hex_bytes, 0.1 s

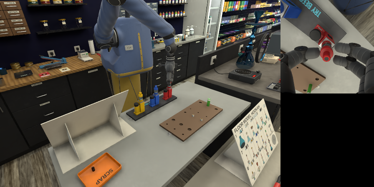R 194 503 1065, 0 100 0, 24 0 97, 28, tips 0 -26 159, 15 24 160, -15 24 160. Base. Camera 640, -3 48 88, 100 5 0

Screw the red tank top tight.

8068017FA7FB7FE5ABD1B800800800800800800800800800800800800
